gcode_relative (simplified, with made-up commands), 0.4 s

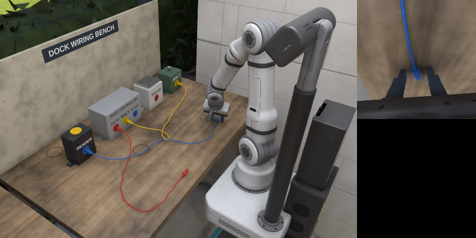R 342 -205 895, 11 -41 -91, 97 26 0, 38. Camera -219 873 1761, 48 -65 -58, -81 -59 -1

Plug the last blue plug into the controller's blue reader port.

G91 G1 X0.2 Y-0.1 Z-0.5 A0.0 B0.0 C0.0 S0.9
